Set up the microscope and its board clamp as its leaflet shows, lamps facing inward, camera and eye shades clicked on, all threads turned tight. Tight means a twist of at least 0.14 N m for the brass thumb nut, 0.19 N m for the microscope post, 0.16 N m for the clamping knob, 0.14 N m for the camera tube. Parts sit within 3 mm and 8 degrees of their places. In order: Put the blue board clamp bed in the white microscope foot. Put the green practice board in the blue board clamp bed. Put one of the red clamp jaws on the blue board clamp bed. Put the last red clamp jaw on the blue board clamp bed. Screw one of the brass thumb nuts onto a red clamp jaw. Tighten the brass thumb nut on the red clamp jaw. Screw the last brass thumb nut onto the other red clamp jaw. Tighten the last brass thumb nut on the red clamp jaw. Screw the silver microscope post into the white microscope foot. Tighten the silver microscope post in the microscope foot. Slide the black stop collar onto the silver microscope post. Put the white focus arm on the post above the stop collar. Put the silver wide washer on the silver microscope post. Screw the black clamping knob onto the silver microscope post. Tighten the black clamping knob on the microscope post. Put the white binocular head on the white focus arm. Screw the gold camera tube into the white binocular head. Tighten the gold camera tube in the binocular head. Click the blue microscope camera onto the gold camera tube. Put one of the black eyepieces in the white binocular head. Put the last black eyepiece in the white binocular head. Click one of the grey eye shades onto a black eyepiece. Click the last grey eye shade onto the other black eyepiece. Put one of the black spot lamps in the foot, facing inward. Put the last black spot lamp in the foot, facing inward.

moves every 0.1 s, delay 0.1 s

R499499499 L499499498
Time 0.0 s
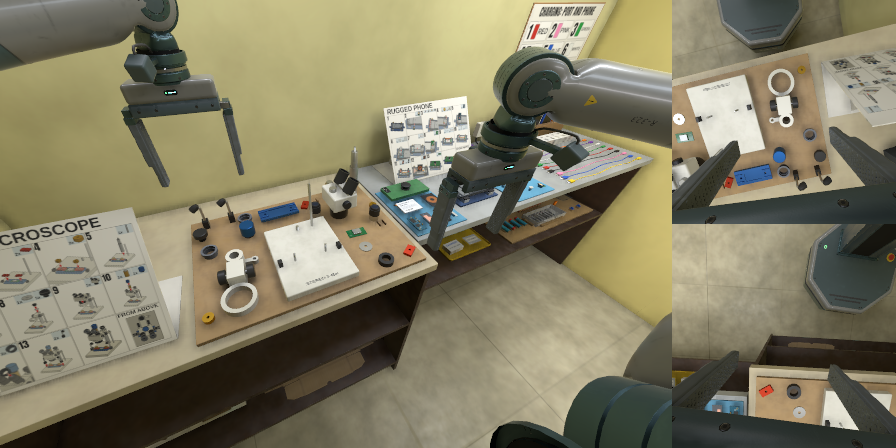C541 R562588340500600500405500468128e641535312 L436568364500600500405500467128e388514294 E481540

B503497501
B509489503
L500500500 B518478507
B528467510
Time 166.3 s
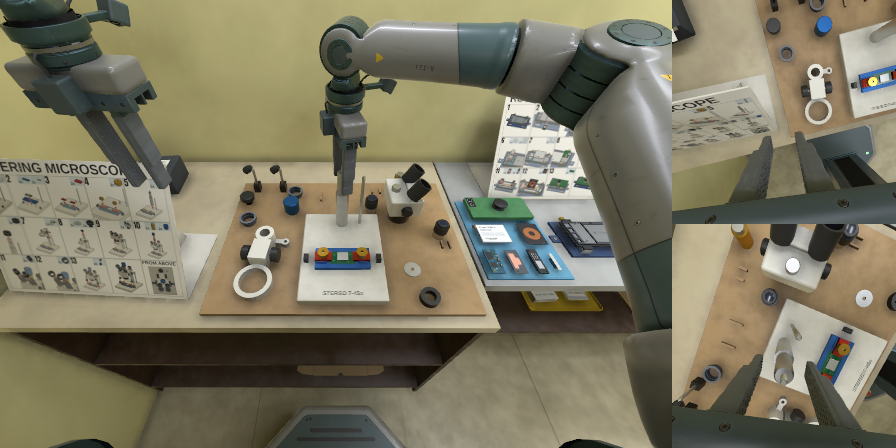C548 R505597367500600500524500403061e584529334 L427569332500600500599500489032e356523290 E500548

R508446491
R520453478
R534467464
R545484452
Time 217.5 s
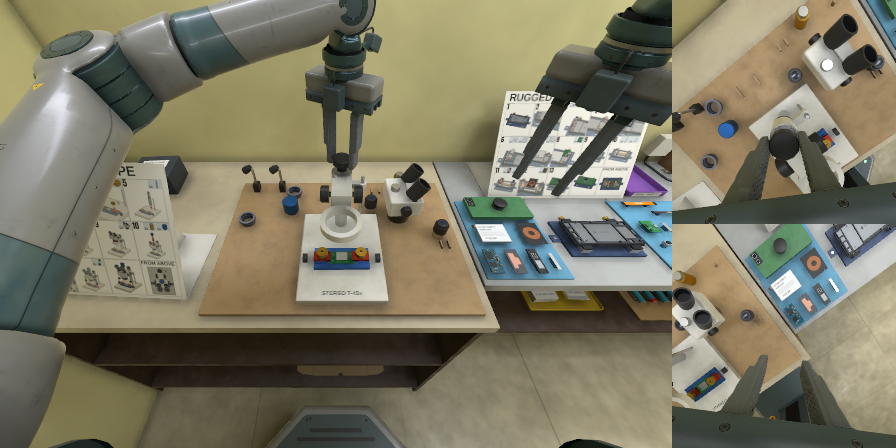C548 R581569331500600500570500429048e649529287 L504585367500600500575500434040e426534337 E500548

hold
hold
hold
hold
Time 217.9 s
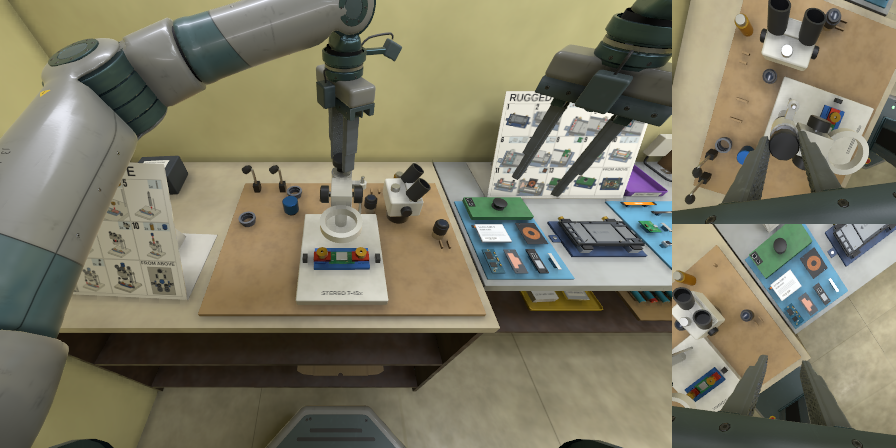C548 R581569331500600500570500429048e649529287 L504585367500600500545500411040e426536337 E500548

L499499498500501500500
hold
hold
L499499498500500500510
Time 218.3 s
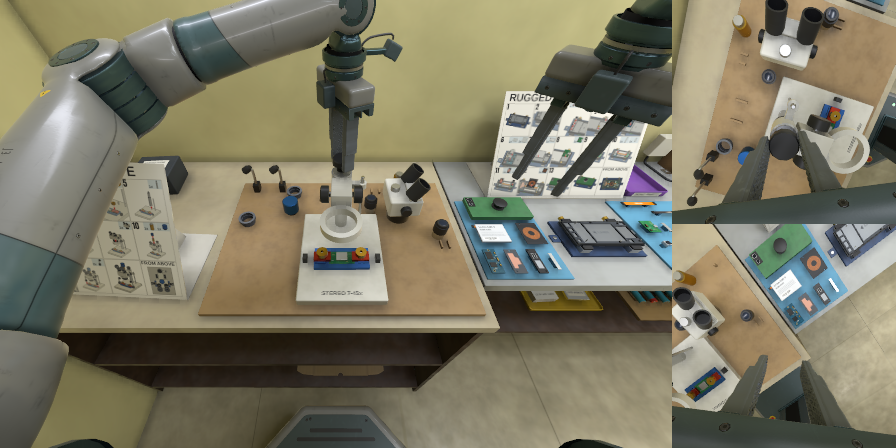C548 R581569331500600500570500429048e649529287 L504585367500600500544500410040e426536337 E500548

L499499498500496500507
L499499499500478500500e500496499
L499499499500456500500
L498499500500438500500
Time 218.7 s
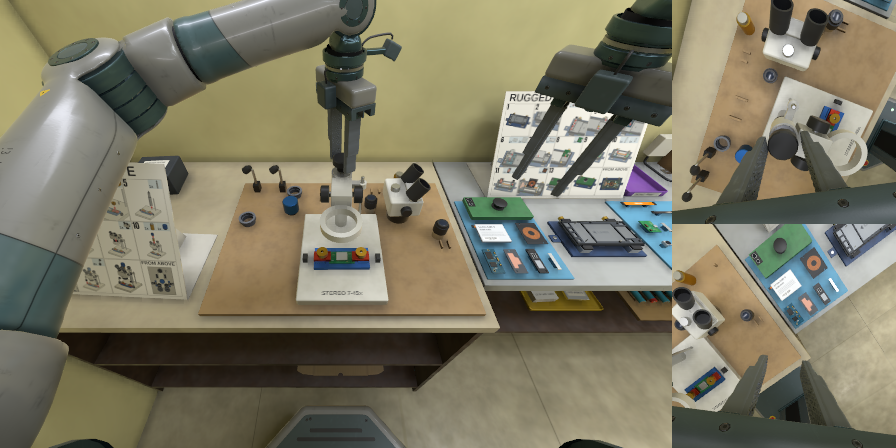C548 R581569331500600500570500429048e649529287 L504585367500600500566500425047e426535337 E500548

L498499499500430500500e500493499
L499499499500427499500
L499499499500426499500
L499499499500425500500e500492498
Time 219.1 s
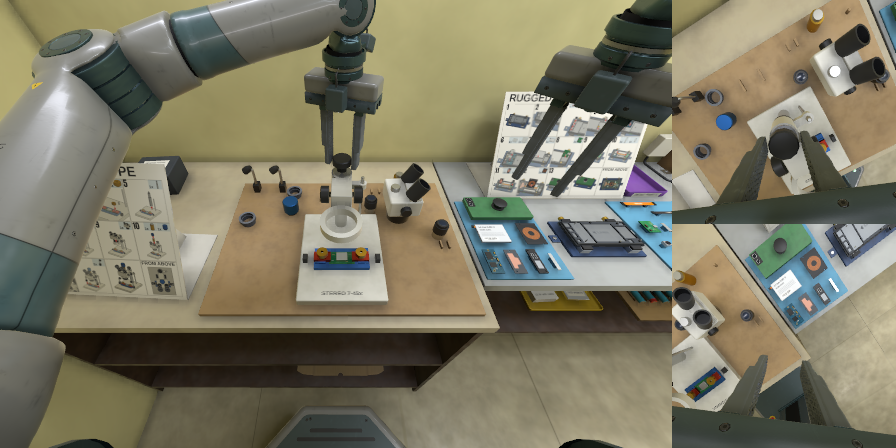C548 R581569331500600500570500429048e649529287 L504585367501600500600499493047e426533337 E500548

L499499499500425500500
L499499499500425500500
L499499499500426500500e501491498
L499499499500426500500
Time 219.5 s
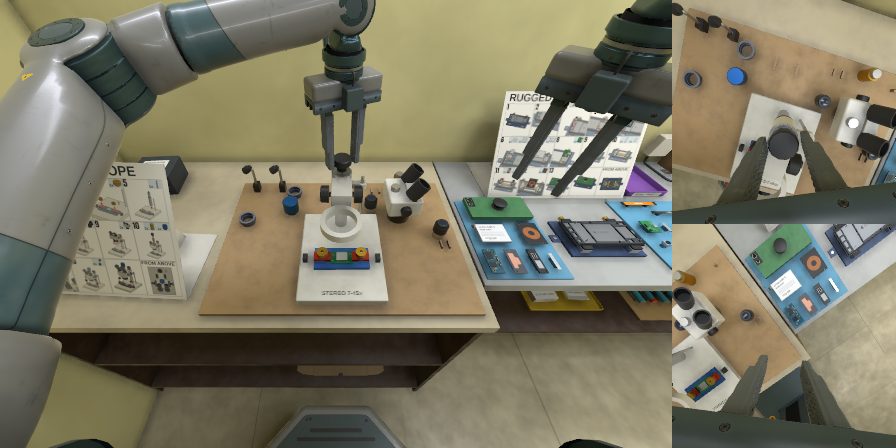C548 R581569331500600500570500429048e649529287 L504585367500600500581500559047e425530336 E500548

L499499499500426500500
L499499499500426500500e502490498
L499499498500425500500
L499498498500425500500
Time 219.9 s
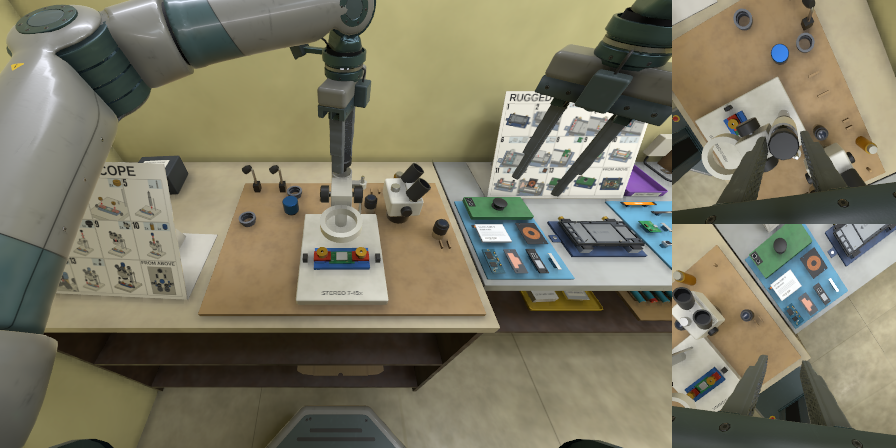C548 R581569331500600500570500429048e649529287 L504585367500600500514500599047e426526335 E500548

L499499499500425499500e500489497
L499499499500426499500
L499499499500426499500
L499498499499426500500e504488497
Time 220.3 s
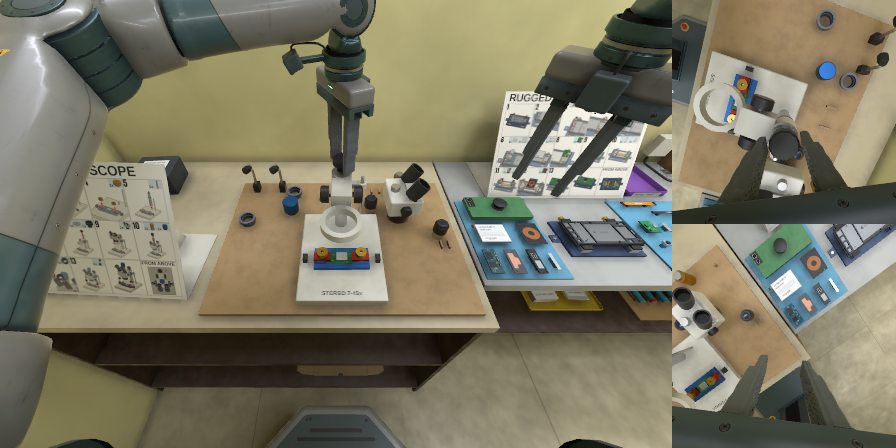C548 R581569331500600500570500429048e649529287 L504585367500600500438500579047e425523334 E500548

L499499499499426500500
L499499499499425500500
L499499499500425500500e503487496
L499499499500425500500
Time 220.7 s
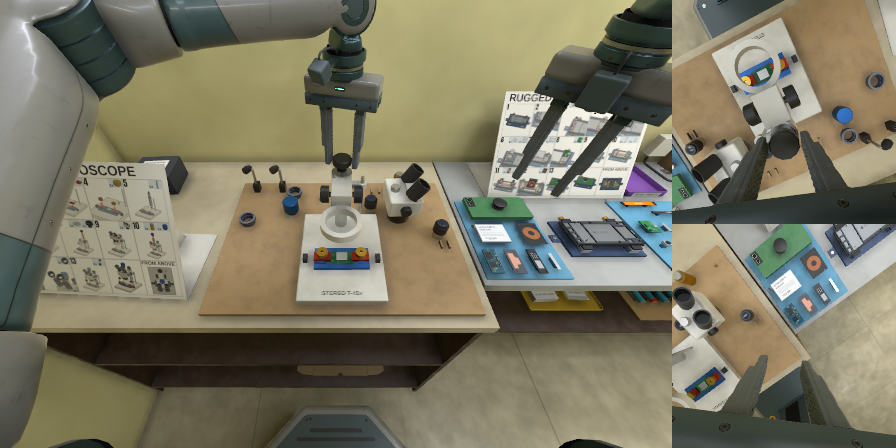C548 R581569331500600500570500429048e649529287 L504585367500600500400500500047e426519333 E500548

L499499499500426500500e502484494
L499499499500426500500
L499499498500426500500
L499499499500426500500e505484494
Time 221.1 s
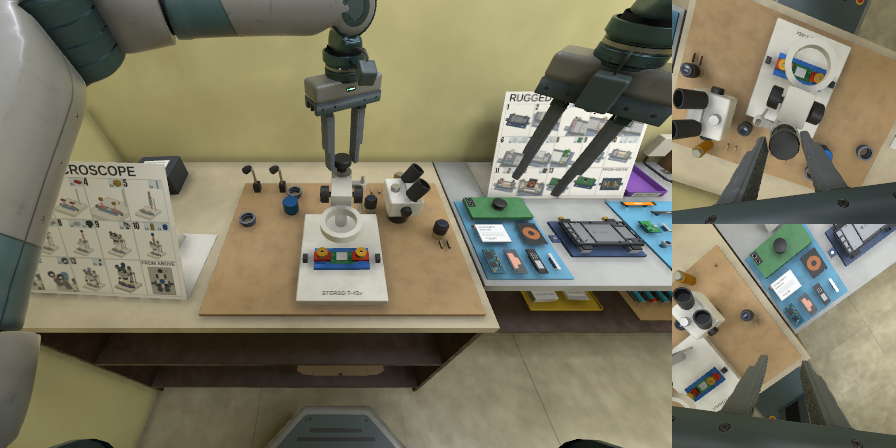C548 R581569331500600500570500429048e649529287 L504585367500600500430500428047e427514331 E500548

L498499499500426500500
L499498499500426499500
L499499499500429500500e506482492
L499499498501448500500
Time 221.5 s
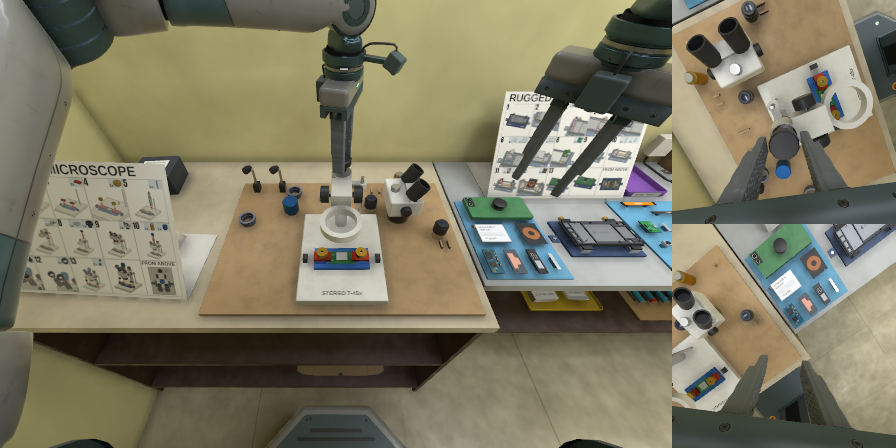C548 R581569331500600500570500429048e649529287 L504585367500600500492500400047e428508329 E500548

L499499499500469500500
hold
hold
hold
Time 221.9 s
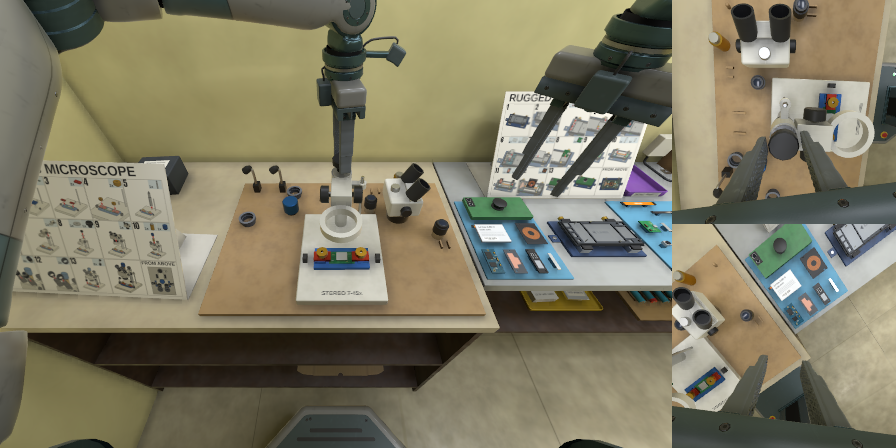C548 R581569331500600500570500429048e649529287 L504585367500600500519500402047e429505328 E500548

hold
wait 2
L499499498501500500480
hold
hold
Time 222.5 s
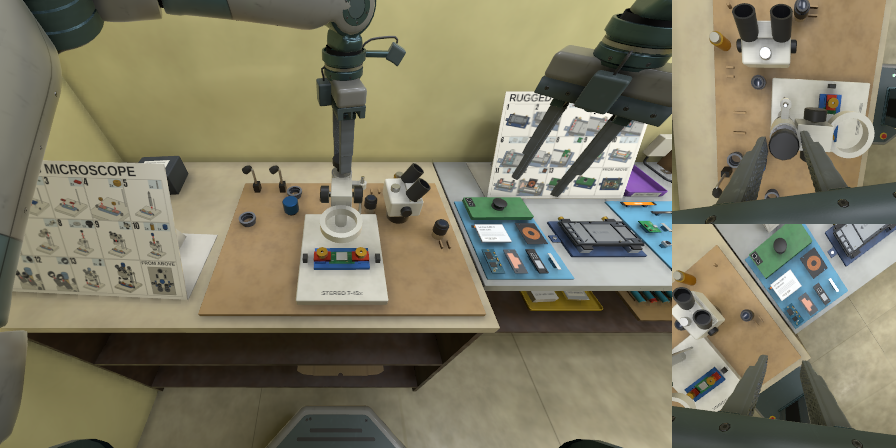C548 R581569331500600500570500429048e649529287 L504585367500600500519500402040e429505328 E500548

hold
L499499499500513500500
L499499499500536500500
L499499499500558500500
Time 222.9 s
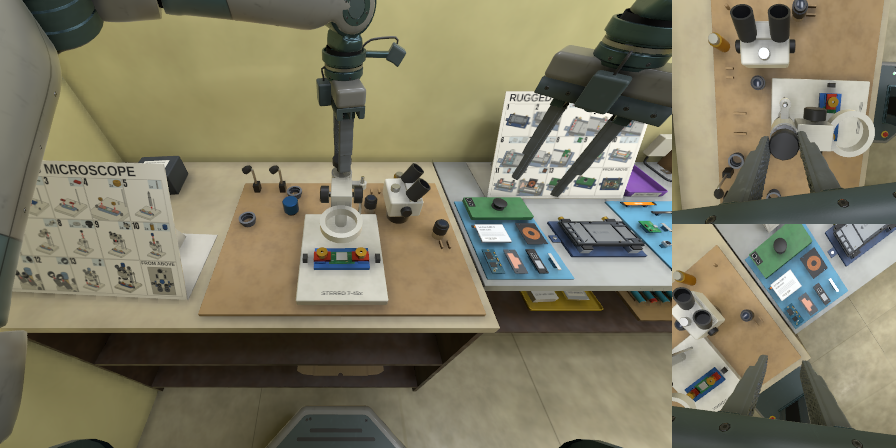C548 R581569331500600500570500429048e649529287 L504585367500600500508500400039e429506328 E500548

L499499499501572500500e495521509
L499499499501577500500
L499499499501579500500e497519507
L499499499501580500500
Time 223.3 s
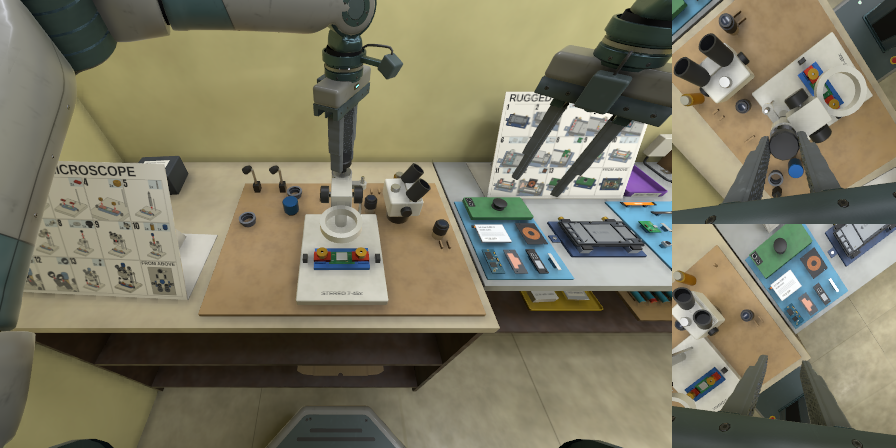C548 R581569331500600500570500429048e649529287 L504585367500600500427500432039e427513331 E500548

L499499499500580500500
L499499499500580499500e498519507
L499499499500580499500
L499499499500580499500
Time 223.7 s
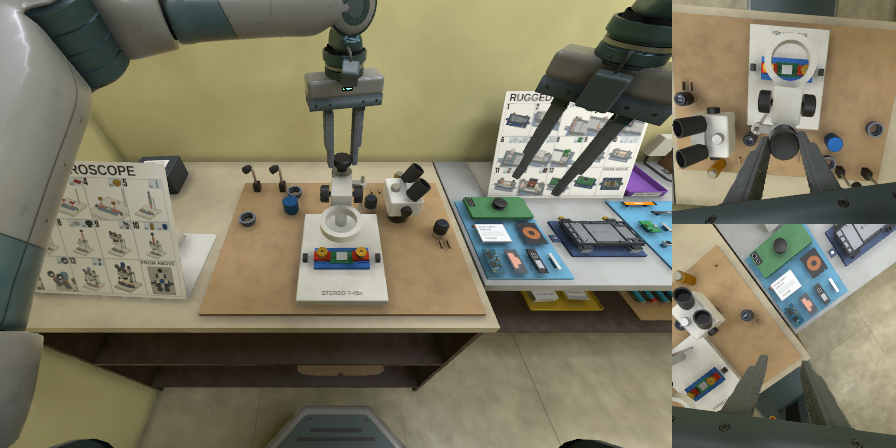C548 R581569331500600500570500429048e649529287 L504585367500600500400500500039e426518333 E500548

L499499499500580499500e499516505
L499499499500580499500
L499499499500580499500
L500499499500580499500e500515504
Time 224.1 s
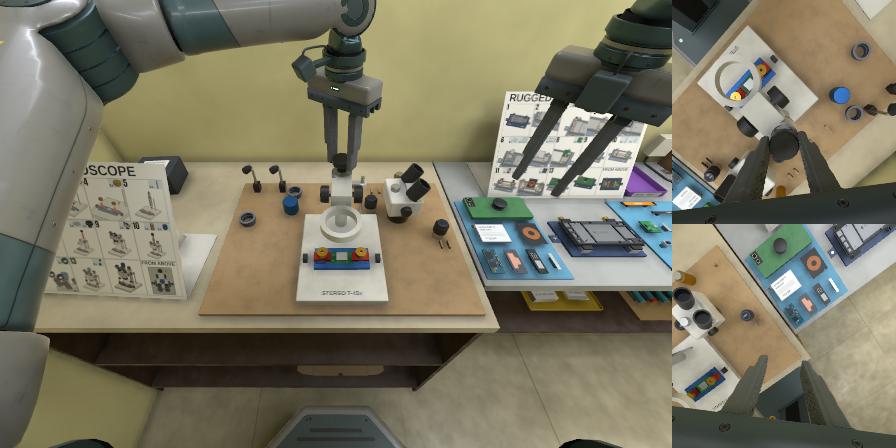C548 R581569331500600500570500429048e649529287 L504585367500600500435500576039e426523334 E500548

L500499499500580499500
L500499499500580499500
L500499498500580500500e502514504
L500499498500580500500
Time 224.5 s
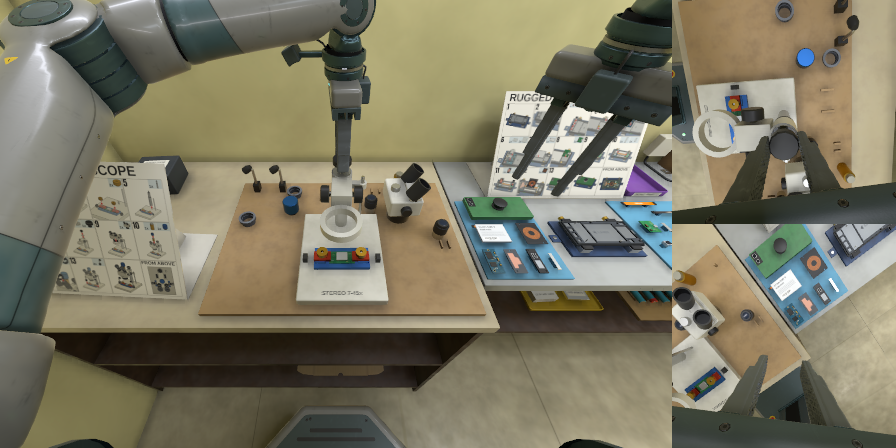C548 R581569331500600500570500429048e649529287 L504585367500600500526500597039e426527335 E500548

L500499498500580500500e502511503
L500499498500580500500
L499499498500580500500
L499499498500580500500e501510502
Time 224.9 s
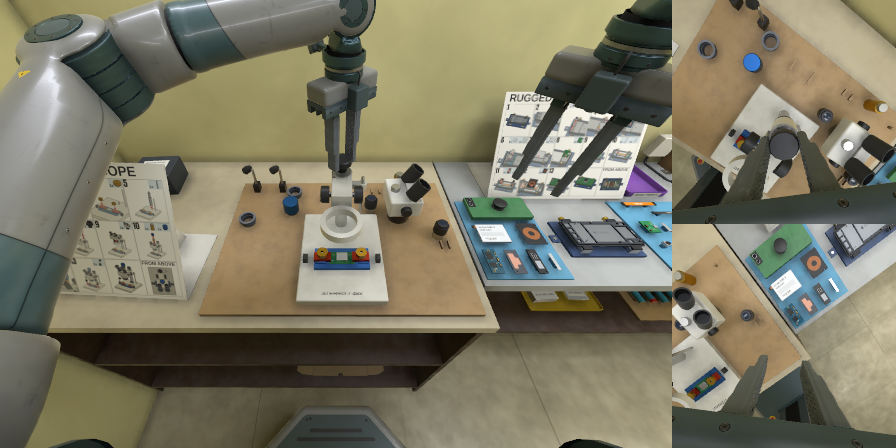C548 R581569331500600500570500429048e649529287 L504585367500600500590500544039e426531336 E500548

L499499498500580500500
L499499498500580500500
L499499498500580500500e503509502
L499499498500580500500
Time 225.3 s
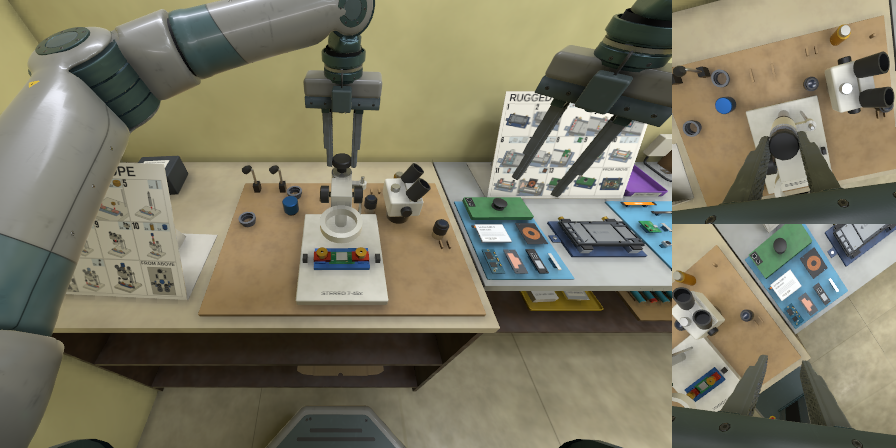C548 R581569331500600500570500429048e649529287 L504585367500600500592500460039e426533337 E500548

L499499498500580500500
L499499498500567500500
L499499498500544500500
hold
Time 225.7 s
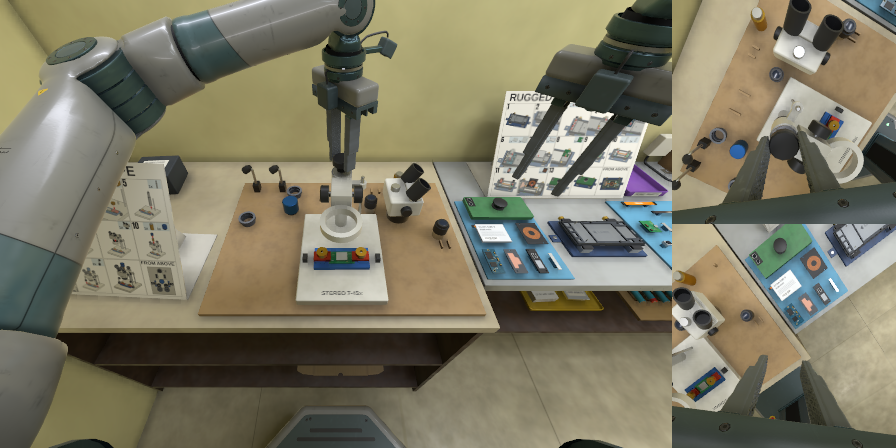C548 R581569331500600500570500429048e649529287 L504585367500600500550500413039e426536337 E500548

hold
hold
hold
hold
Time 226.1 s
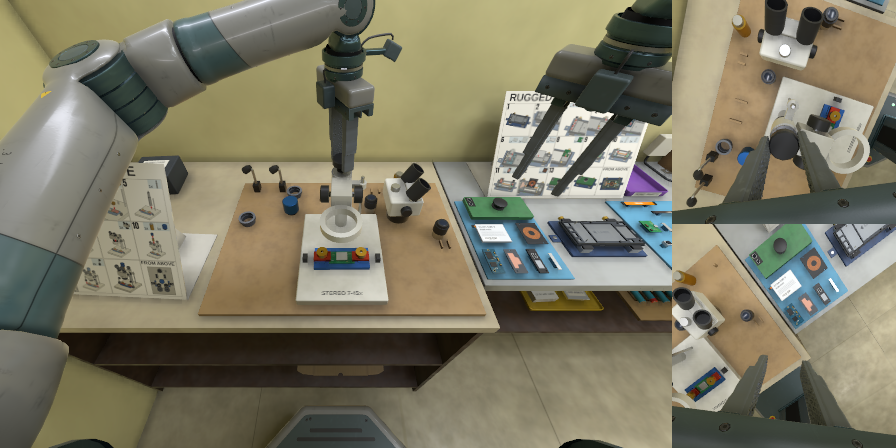C548 R581569331500600500570500429048e649529287 L504585367500600500544500410039e426536337 E500548

L499499498500500500510
L499499498500496500508
L499499499500478500500e499497499
L499499499500456500500
L499499500500438500500
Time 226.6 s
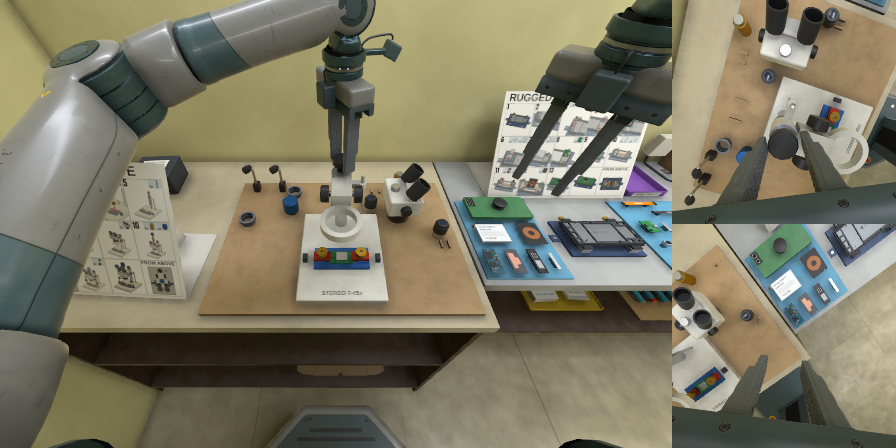C548 R581569331500600500570500429048e649529287 L504585367500600500553500415047e426535337 E500548

L499499499500430500500e501493499
L499499499500427500500
L498499499500426500500
L499499499500425500500e499492498
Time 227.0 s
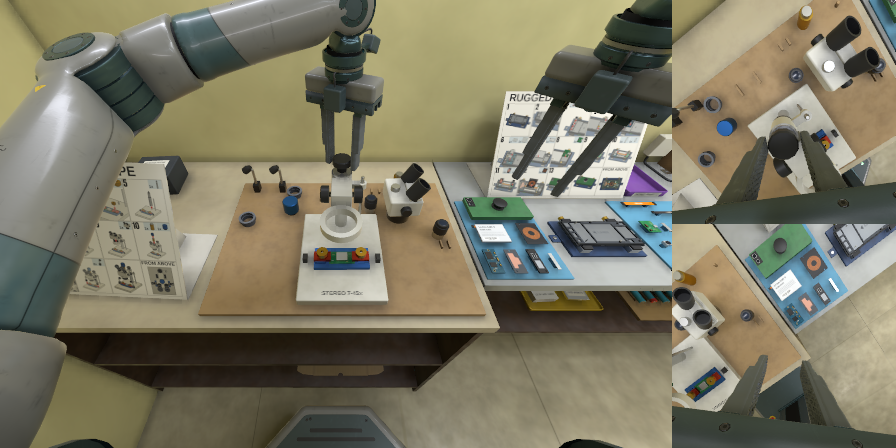C548 R581569331500600500570500429048e649529287 L504585367500600500598500483047e426533337 E500548

L498499499500425500500
L499499499500426500500
L499499499500426500500e501491498
L499499499500426500500
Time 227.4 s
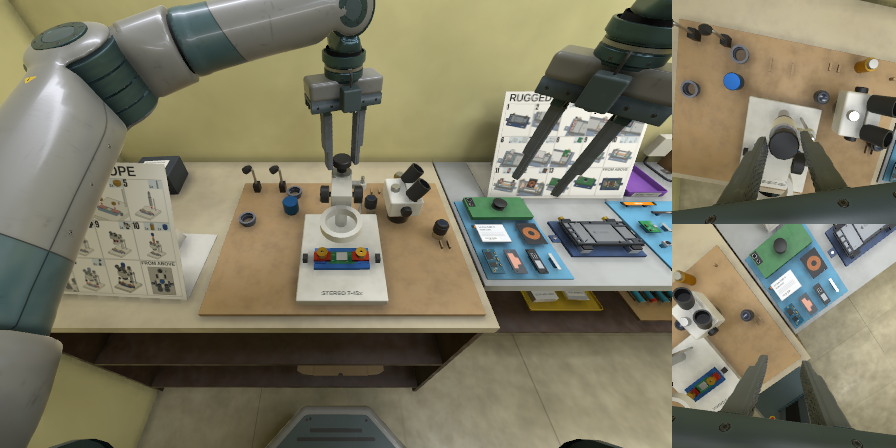C548 R581569331500600500570500429048e649529287 L504585367500600500581500559047e426531336 E500548

L499499499500425500500
L499499499500425500500e501490498
L499499498500425500500
L499499498500426500500
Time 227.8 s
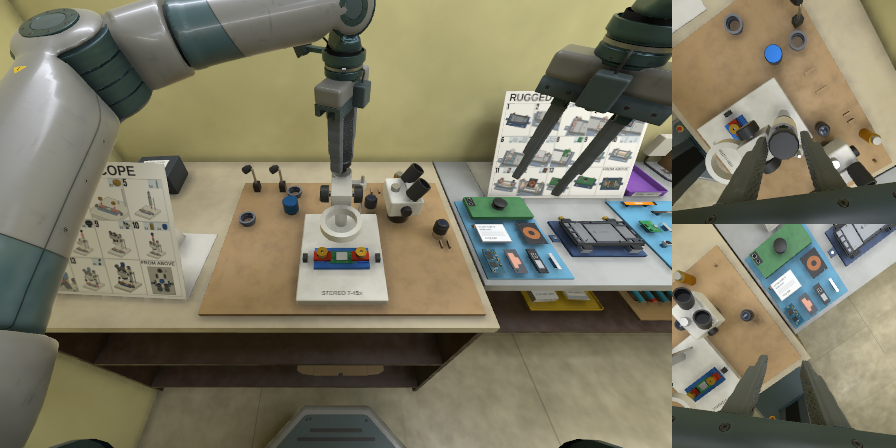C548 R581569331500600500570500429048e649529287 L504585367500600500524500597047e425527335 E500548

L499499498500426500500e501489497
L499499499500426500500
L499499499500426499500
L499499499500425499500e502488497
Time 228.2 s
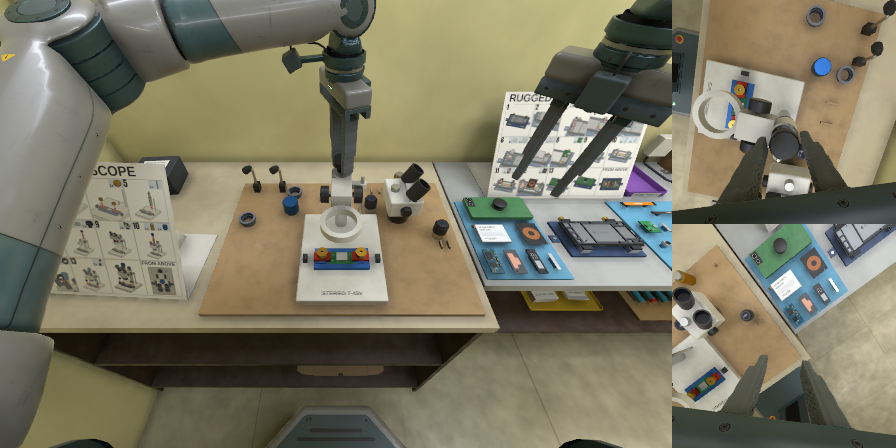C548 R581569331500600500570500429048e649529287 L504585367500600500439500579047e426524335 E500548

L499499499500425499500
L499499499500425500500
L499499499499426500500e504486496
L499498499500426500500
